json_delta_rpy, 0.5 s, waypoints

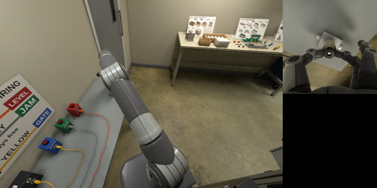R 774 65 82, 0 1 -100, 99 -13 0, 26, tips 0 -27 157, 30 95 176, 0 22 160, -30 96 176. Base. Camera 13 125 750, 63 -27 -73, -40 -92 0

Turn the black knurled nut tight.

{"arm": {"position": {"x": -0.6, "y": -1.7, "z": -0.2}, "rotation": {"roll": 0.0, "pitch": -0.1, "yaw": -62.4}, "grip": 0.07, "thumb": {"thumb_x": 0.0, "thumb_y": 5.7, "thumb_z": -2.2}, "index": {"index_x": 0.0, "index_y": 0.4, "index_z": 0.0}, "middle": {"middle_x": 0.0, "middle_y": -8.2, "middle_z": -3.8}, "ring": {"ring_x": 0.0, "ring_y": -0.2, "ring_z": 0.2}}, "base": {"forward": 0.2, "left": 0.0, "turn_left": 0.0}}
